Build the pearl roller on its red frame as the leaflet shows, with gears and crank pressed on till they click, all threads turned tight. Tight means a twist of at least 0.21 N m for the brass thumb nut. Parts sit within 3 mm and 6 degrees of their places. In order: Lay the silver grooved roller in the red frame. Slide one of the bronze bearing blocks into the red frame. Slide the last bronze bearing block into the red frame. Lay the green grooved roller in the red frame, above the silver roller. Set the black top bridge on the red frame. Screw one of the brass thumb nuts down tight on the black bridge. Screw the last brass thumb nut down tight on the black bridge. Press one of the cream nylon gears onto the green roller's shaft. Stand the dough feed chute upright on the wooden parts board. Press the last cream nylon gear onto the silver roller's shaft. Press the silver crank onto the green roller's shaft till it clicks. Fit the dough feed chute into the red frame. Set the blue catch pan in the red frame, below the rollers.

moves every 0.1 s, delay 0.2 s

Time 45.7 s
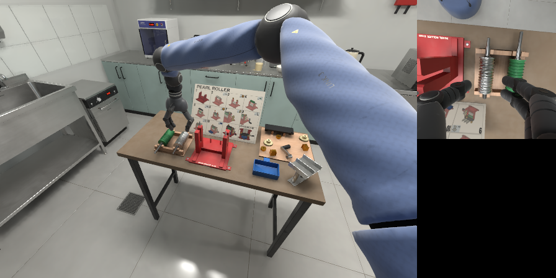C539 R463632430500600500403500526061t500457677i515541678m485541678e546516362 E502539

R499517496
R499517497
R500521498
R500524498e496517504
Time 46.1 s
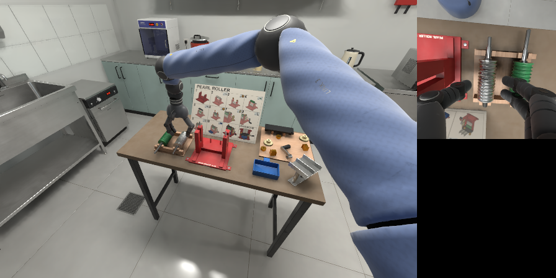C539 R463640429500600500403500526061t500457677i515541678m485541678e546521363 E502539

R499521499e495515503
R499517499e495515503
R499512499e497512502
R499507499501501500500
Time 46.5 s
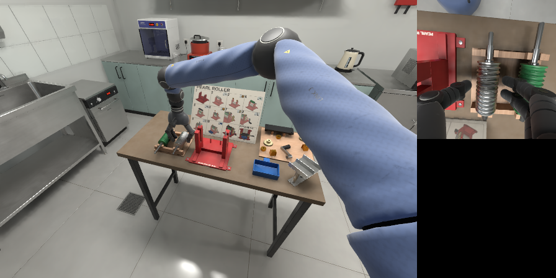C539 R464650428500600499403500526061t500457677i515541678m485541678e546527364 E502539

hold
R499500499500500500500
hold
hold
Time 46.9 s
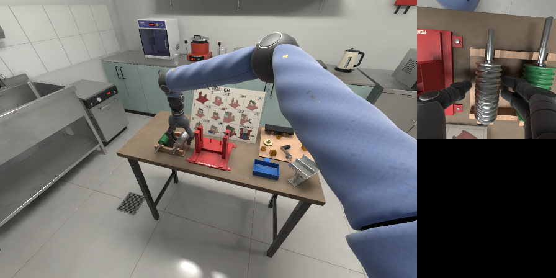C539 R464653428500600500404500527061t500457677i515541678m485541678e546529365 E502539

Rt500508500i500492500m500492500
Rt500512500i500489500m500489500
Rt500511500i500489500m500489500
Rt500506498i500496499m500496499
Rt500514495i500490497m500490497
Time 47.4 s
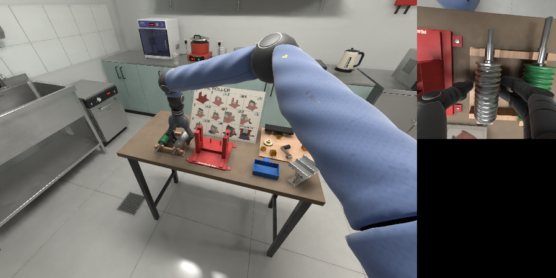C539 R463653428500600500404500527046t500466677i515534678m485534678e546529365 E502539

Rt500525491i500482495m500482495
R500495499t500527490i500480494m500480494
R500489498t500528490i500478494m500478494
R499479498m500477494
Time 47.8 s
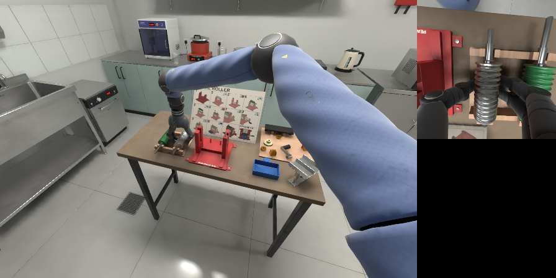C539 R464653428500600500404500527042t500468676i515533677m485533677e546529365 E502539

R499467498i500477494
R501455492500496498500
R504450482499490494500e489464489
R507449473499484491500e483456485
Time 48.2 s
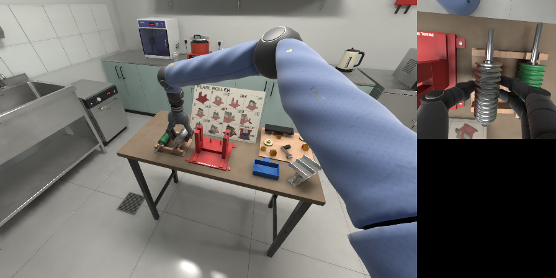C539 R464643428500600500403500526042t500468676i515533678m485533678e547521363 E502539

R510451466499479488500e479452481
R515459464499476485500e476455479
R517469467500475484500e476461479
R518477472502474484500e479466480
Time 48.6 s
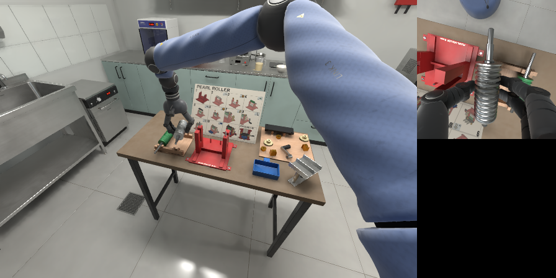C539 R468623416514599501401514500042t500468676i515533678m485533678e542499355 E502539

R520480477503474485500e483467479
R522481481505475485500e488468479
R524480485506474486500e493468479
R526480491507474487500e499468479
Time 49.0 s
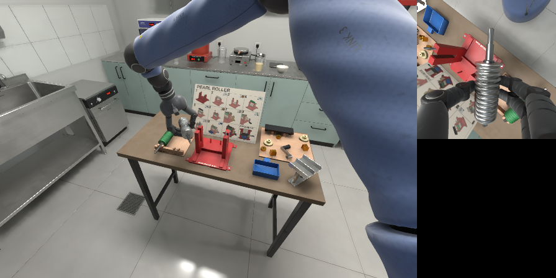C539 R478613405533593515414536464042t500469676i515533678m485533678e537483346 E502539

R528481495509475488500
R530481500510475489500
R532482505511475490500t500526491i500477493m500477493
R533490510512475491500
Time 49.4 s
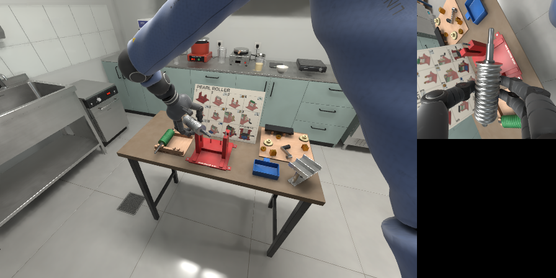C539 R490606404539582541443557441042t500469676i515533678m485533678e540469337 E502539

R534503514512476493500e526493497
R528512513510480495500e529506508
R518514509507487497500e532520519
R509512505504493499500e526522519
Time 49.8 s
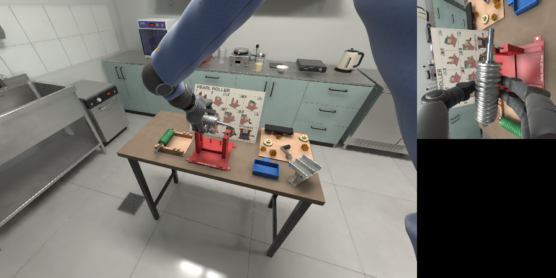C539 R505604410528568567474573437042t500469676i515533678m485533678e552465335 E502539

R503505502502497500500t500524491
R500499499
hold
hold
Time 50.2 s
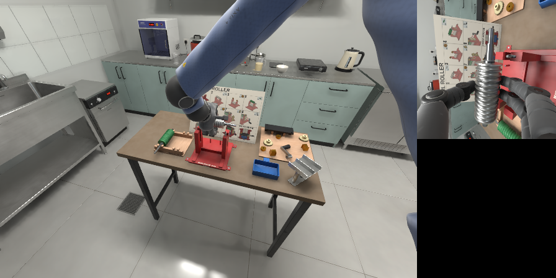C539 R508609412522564573481576438042t500469676i515533678m485533678e558470339 E502539

hold
hold
hold
R498497498
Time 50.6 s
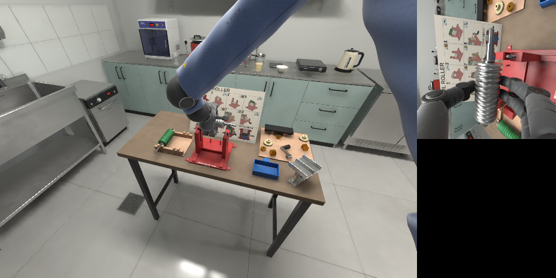C539 R508609413522564573481577438042t500469676i515533678m485533678e558470339 E502539

R497497498
hold
hold
hold
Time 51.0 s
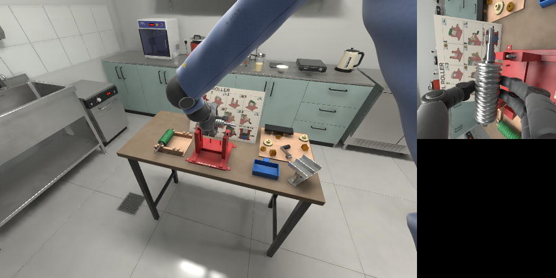C539 R508609413522564573481576438042t500469676i515533678m485533678e558470339 E502539

R499502500500499500500
R498508500501498501500
R498511500501498501500
R498511500
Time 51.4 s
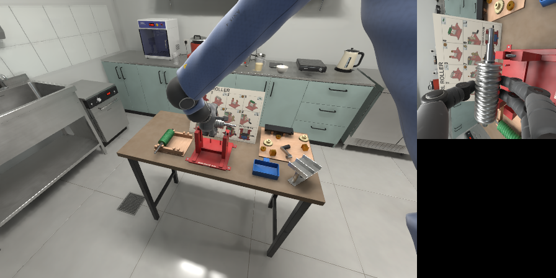C539 R508611413521564574482577438042t500469676i515533678m485533678e558472341 E502539

R498513499500499500500e508520514
R498516498e515529520
R500516499
R500513499
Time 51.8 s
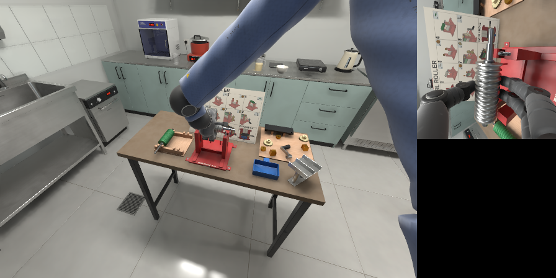C539 R508619413519564574482577438042t500469676i515533678m485533678e561480346 E502539

R498509497
R498505497
R499502498
hold
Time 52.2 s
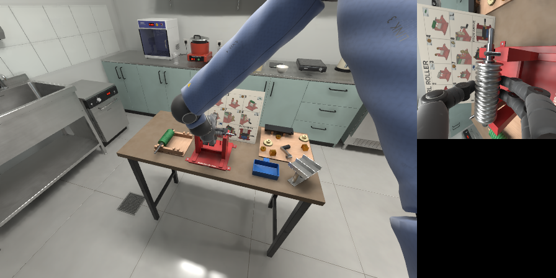C539 R508624413519564574482577438042t500469676i515533678m485533678e560485349 E502539

R499498499
hold
R499499498
R499511498
R499525499
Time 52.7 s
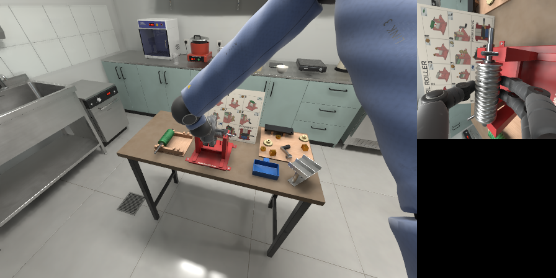C539 R508625413519564574482577438042t500469676i515533678m485533678e560485350 E502539

R499528499e493525512
R498523499e493519509
R498518498e495517508
R499515498e498516508
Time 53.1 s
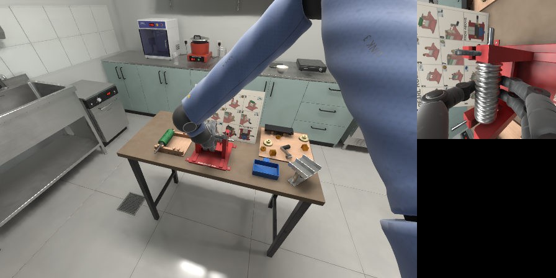C539 R508635413520564574482577438042t500469676i515533678m485533678e556494354 E502539

R499511499e500513506
R499506499e501507503
hold
hold
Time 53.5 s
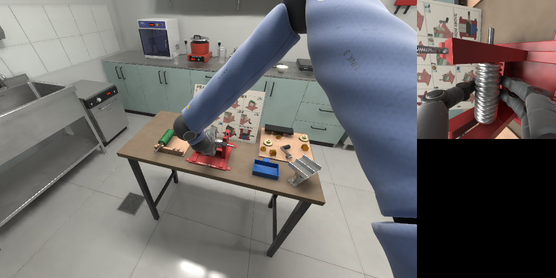C539 R508643413519564574482577438042t500469676i515533678m485533678e554499356 E502539

hold
hold
R499500499t500518495i500482495m500482495
Rt500506499i500494499m500494499
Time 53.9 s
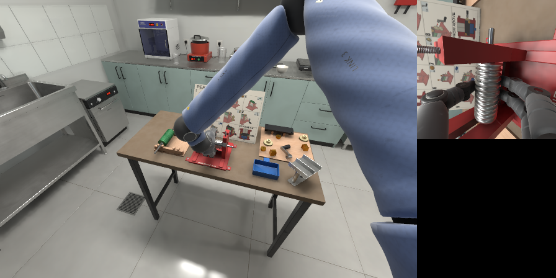C539 R508643413519564574482577438042t500469676i515533678m485533678e554499356 E502539

R499499499t500499500i500501500m500501500
R499498499t500498500i500502500m500502500
R499499499t500497500i500502500m500502500
R499499498t500496500i500503500m500503500
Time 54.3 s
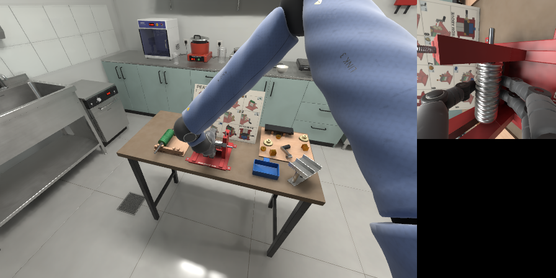C539 R508644414519564574482577438047t500467676i515536678m485536679e554499357 E502539

R499496493t500490500i500508499m500508499
R499492484499498500500i500506499m500506499
R501485466495493498500i500504500
R505479448492487496500e528471486
R511478440490481494500e542468482
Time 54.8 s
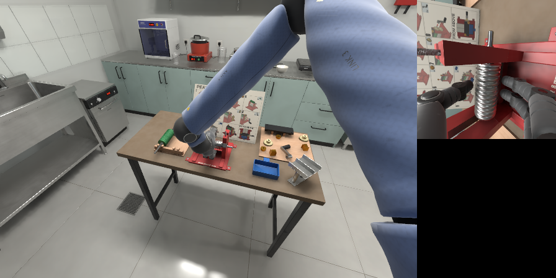C539 R508642408517565574484576437062t500458676i515542678m485543678e557495354 E502539

R517483441487477492500i500499500e558474481
R522490452487476490500
R525496464487476489500m500499500
R527499473488476488500
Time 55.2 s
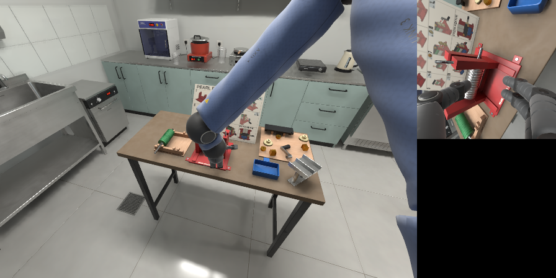C539 R514634384504575566513565425064t500457676i515543678m485543678e578482347 E502539

R529499479490475487500
R531498486491475486500e562502479
R533498492492476486500e555501477
R534499498494476485500
